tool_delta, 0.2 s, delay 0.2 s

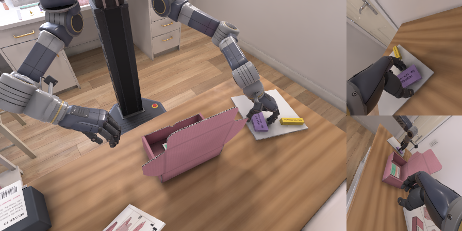R -180 486 311, 21 97 -14, 96 -18 20, 26, tips 15 26 124, 22 67 125, 5 67 125, -13 68 121, -28 70 109. L 353 612 486, 0 100 0, -100 0 1, 68, tips 15 -5 125, 24 -88 126, 6 -88 125, -10 -40 66, -22 -39 60. Base. Camera 639, 2 77 63, 100 -2 0

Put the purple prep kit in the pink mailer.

R500500500500500500499t500500500m500499500r500500500l500500500 L500500507500500500498t500498500i500502500m500502500r500500500l500500500 B500500500
